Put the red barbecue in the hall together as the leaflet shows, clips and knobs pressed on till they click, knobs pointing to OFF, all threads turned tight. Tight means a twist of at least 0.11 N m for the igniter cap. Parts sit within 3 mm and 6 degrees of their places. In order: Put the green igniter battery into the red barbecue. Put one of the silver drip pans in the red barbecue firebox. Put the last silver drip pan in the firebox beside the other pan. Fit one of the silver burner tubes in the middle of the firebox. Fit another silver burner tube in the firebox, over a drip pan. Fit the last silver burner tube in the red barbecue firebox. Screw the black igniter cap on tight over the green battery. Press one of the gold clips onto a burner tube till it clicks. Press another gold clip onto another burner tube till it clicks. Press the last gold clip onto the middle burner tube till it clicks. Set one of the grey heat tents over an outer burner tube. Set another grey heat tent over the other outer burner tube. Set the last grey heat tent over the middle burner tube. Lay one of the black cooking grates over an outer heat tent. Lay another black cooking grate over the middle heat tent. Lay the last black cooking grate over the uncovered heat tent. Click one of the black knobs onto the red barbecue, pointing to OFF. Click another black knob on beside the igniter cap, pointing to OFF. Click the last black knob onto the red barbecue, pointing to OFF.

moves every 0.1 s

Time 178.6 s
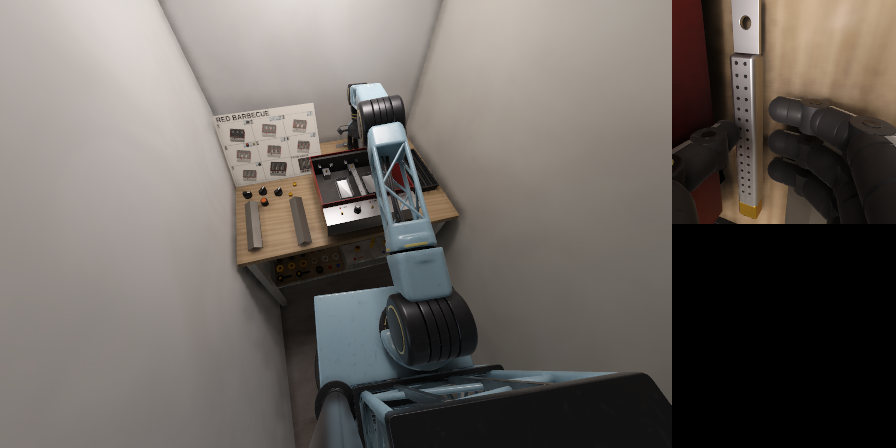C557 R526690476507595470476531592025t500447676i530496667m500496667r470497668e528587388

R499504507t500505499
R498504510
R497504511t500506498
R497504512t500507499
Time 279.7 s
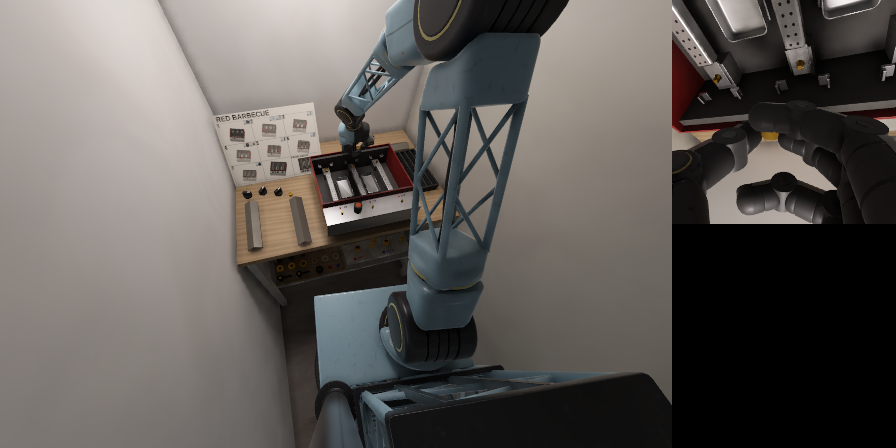C558 R521652447510588547401509506014t500468676i530484651m500505674r470476634e539514332

R562509510503490500500e521501502
R546525508502493500500e513508514
R528539505501496500500e501515524
R511540502e490516524
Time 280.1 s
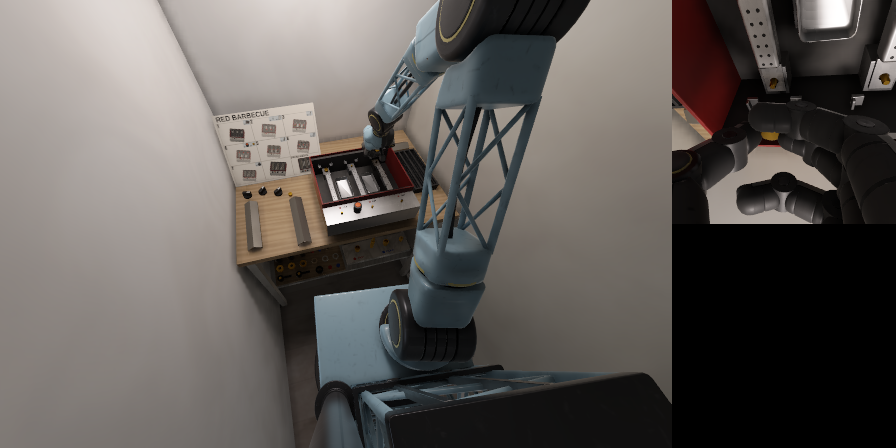C557 R541661451505587550400508495014t500468676i530484651m500505674r470476634e545517337

R502530500e485512518
R499515499e487507509
Re493502503
hold
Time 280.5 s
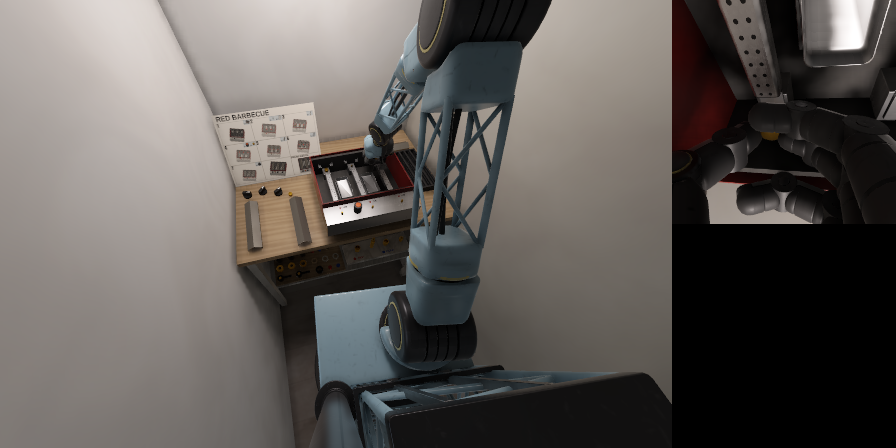C558 R542669451505586550400508495014t500468676i530484651m500505674r470476634e541521342

hold
hold
R501501500
R502502500
R502504500
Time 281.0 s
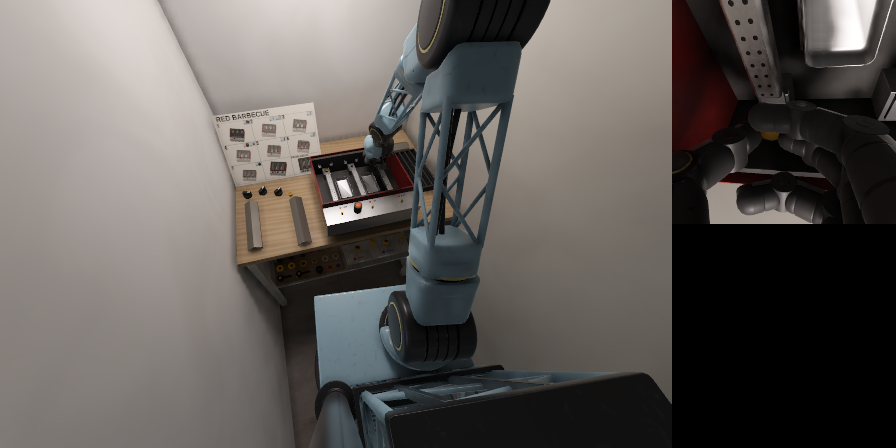C557 R542670451505586550400509495014t500468676i530484651m500505674r470476634e541521342

R501505500
R500505499501499500500
R500505499
R500505500500500500500
